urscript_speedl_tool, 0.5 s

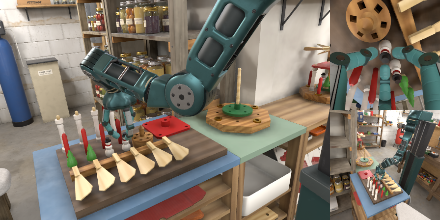R -150 331 665, 0 100 0, -42 0 -91, 28, tips 0 -22 153, 20 11 152, -20 11 152. Base. Camera 1213, -2 36 93, 100 6 0

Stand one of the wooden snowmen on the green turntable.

speedl(in_tool([-0.001, 0.001, 0.014, 0.00, 0.00, 0.00]), a=5)
rq_move(206)
set_thumb([0.000, 0.000, 0.000])
set_index([0.000, 0.000, 0.000])
set_middle([0.000, 0.000, 0.000])
set_base([0.000, 0.000, 0.000])
